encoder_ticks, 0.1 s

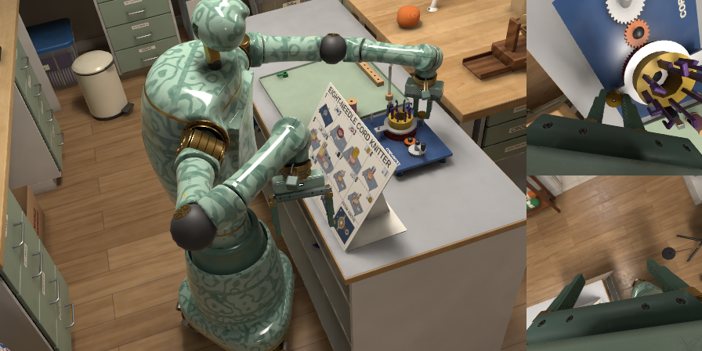R joints 156 77 -125 137 -146 148 -113, 345 -400 283, 10 -40 -91, -96 -26 1, 110. L joints 87 21 -70 41 106 -111 -51, 659 262 88, 0 0 -100, -96 27 0, 27. Torso joints 281. Base. Camera 482 -1248 1241, -18 71 -68, 98 13 -12
3828,2922,630,3601,388,3728,762,110,3035,2283,1256,2517,3255,786,1463,27,281,0,0,2048

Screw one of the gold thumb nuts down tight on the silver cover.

3826,2922,631,3602,389,3726,764,110,3031,2287,1258,2524,3252,787,1140,23,282,0,0,2048
